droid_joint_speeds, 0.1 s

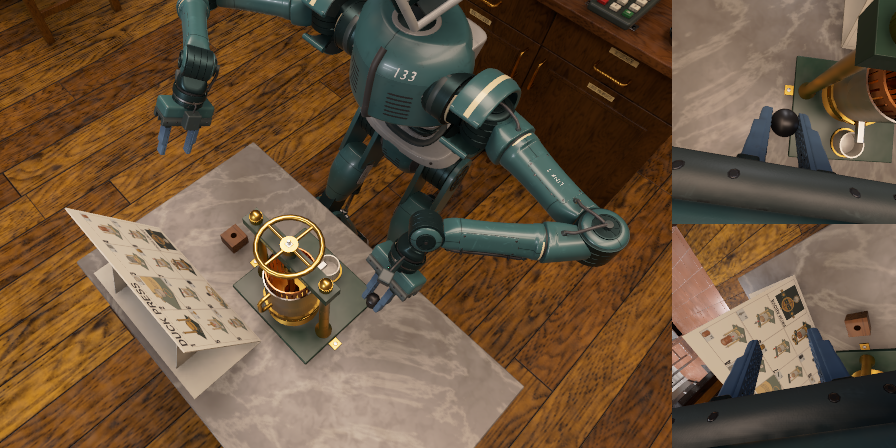R joints 90 58 -82 115 -111 82 159, 512 -241 269, 49 -1 -87, -85 20 -49, 50. L joints 89 80 -94 132 -115 67 50, 423 298 198, 47 -5 -88, -11 -99 0, 26. Torso joints 400. Base. Camera 782 502 1178, -38 -34 -86, -72 70 4

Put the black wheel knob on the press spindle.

[0.00, 0.00, 0.00, 0.00, 0.00, 0.00, 0.00, 0.54, 0.36, -0.36, 0.40, -0.03, 0.59, 0.55, 0.04, 0.81, 0.000, 0.000, 0.000, 0.00]
